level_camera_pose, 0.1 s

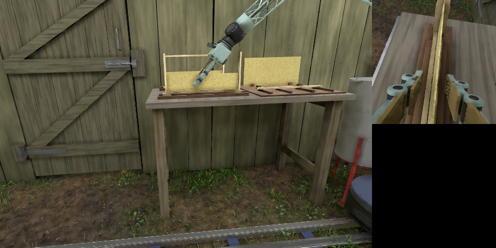R 61 118 1221, -64 77 -5, -9 -1 100, 44. Base. Camera 1007, -1 30 96, 100 3 0
R515529555436577495491499600044 B500500500

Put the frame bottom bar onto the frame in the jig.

R515529555436577495491499600050
